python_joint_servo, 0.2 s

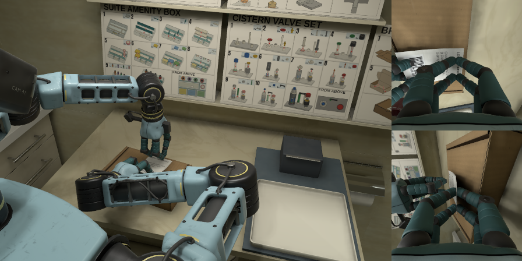R joints 84 12 -104 116 17 -102 -72, 486 20 90, 90 -4 -44, -44 2 -90, 0, tips 19 -5 129, 19 4 130, -19 5 130, -19 -5 130. L joints 105 6 -109 61 -73 79 50, 574 18 96, 10 -1 -100, 99 -3 10, 0, tips 18 5 130, 19 -8 130, -19 -8 130, -19 5 130. Torso joints 656. Base. Camera -126 -350 690, 79 28 -55, 35 -94 2
right.servo_j([1.468, 0.207, -1.813, 2.031, 0.302, -1.775, -1.255])
right.gripper.move(0.000)
right.move_thumb(0.019, -0.005, 0.129)
right.move_index(0.019, 0.004, 0.130)
right.move_middle(-0.019, 0.005, 0.130)
right.move_ring(-0.019, -0.005, 0.130)
left.servo_j([1.828, 0.102, -1.904, 1.058, -1.269, 1.373, 0.867])
left.gripper.move(0.000)
left.move_thumb(0.018, 0.005, 0.130)
left.move_index(0.019, -0.008, 0.130)
left.move_middle(-0.019, -0.008, 0.130)
left.move_ring(-0.019, 0.005, 0.130)
torso.move(0.656)
base.move(0.000, 0.000, 0.000)

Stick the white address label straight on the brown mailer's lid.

right.servo_j([1.465, 0.214, -1.800, 2.032, 0.321, -1.766, -1.263])
right.move_thumb(0.019, 0.019, 0.113)
right.move_index(0.019, -0.032, 0.099)
right.move_middle(-0.019, -0.033, 0.096)
right.move_ring(-0.019, 0.034, 0.095)
left.servo_j([1.805, 0.104, -1.915, 1.072, -1.285, 1.342, 0.880])
left.move_thumb(0.018, 0.003, 0.130)
left.move_index(0.019, -0.005, 0.129)
left.move_middle(-0.019, -0.004, 0.129)
left.move_ring(-0.019, 0.002, 0.129)
